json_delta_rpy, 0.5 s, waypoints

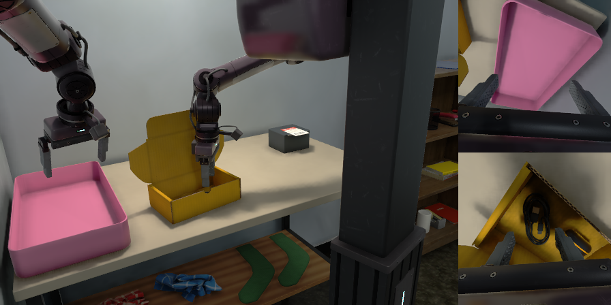R 416 -14 69, 8 -1 -100, -60 80 -5, 62. L 426 351 221, 42 0 -91, 0 100 0, 110. Base. Camera -373 616 500, 70 -63 -33, -68 -73 -5

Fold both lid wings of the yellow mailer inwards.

{"right": {"position": {"x": 0.3, "y": 0.1, "z": 31.5}, "rotation": {"roll": -0.1, "pitch": 0.1, "yaw": 0.0}}, "left": {"position": {"x": 0.0, "y": 0.2, "z": -0.1}, "rotation": {"roll": 0.0, "pitch": 0.1, "yaw": 0.0}}, "base": {"forward": 0.1, "left": 0.0, "turn_left": 0.0}}
